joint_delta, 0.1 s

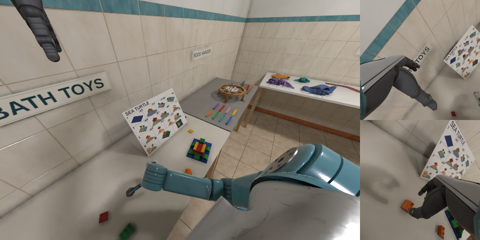R joints 15 16 -41 117 -14 -98 61, 408 -136 71, 0 0 -100, 93 -37 0, 28, tips 15 17 125, 15 77 125, 6 43 74. L joints 122 -5 -57 62 64 -114 59, 472 -32 598, 0 0 -100, -100 0 0, 96, tips 15 12 123, 21 -106 124, 4 -106 125. Torso joints 385. Base. Camera 111 -55 634, 61 -50 -62, -63 -77 0

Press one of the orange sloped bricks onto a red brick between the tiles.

R495508493482499520519499t500500500i500500500m500500499 L499500500501500500501500
